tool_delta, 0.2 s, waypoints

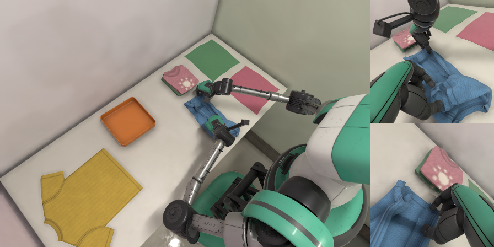R 184 964 669, 4 100 3, -69 0 72, 20, tips 15 23 124, 15 71 126, 7 44 74, -10 40 66, -21 39 59. L 254 915 469, 32 93 15, 42 0 -91, 17, tips 15 -24 124, 15 -70 126, 7 -44 70, -10 -41 63, -22 -40 57. Base. Camera 992, 9 88 46, 100 -10 0

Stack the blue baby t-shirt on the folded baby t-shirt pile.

R499500500500505494499t500500500i500500500m500500500r500500500l500500500 L489498480498499503502t500501500i500499500m500500502r500500502l500500502
